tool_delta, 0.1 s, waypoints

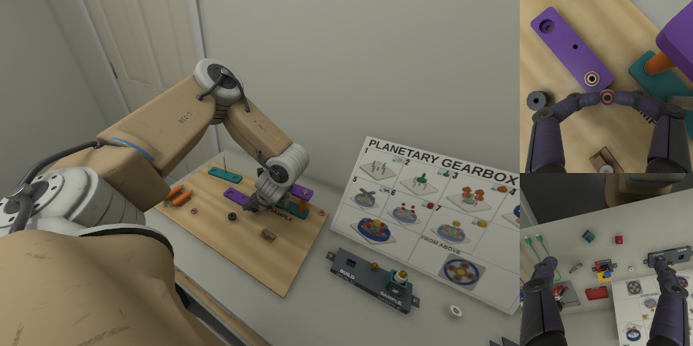R 388 238 -50, 0 100 0, -67 0 75, 126, tips 0 -74 146, 0 74 147. L 0 517 463, -13 87 48, 96 -1 27, 16, tips 0 17 130, 0 -15 130. Base. Head 48 39. Camera 546, 0 63 78, 100 0 0

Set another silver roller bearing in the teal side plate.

R500500500500500500500 L527463507501499500485t500497498i500505497 B500500500
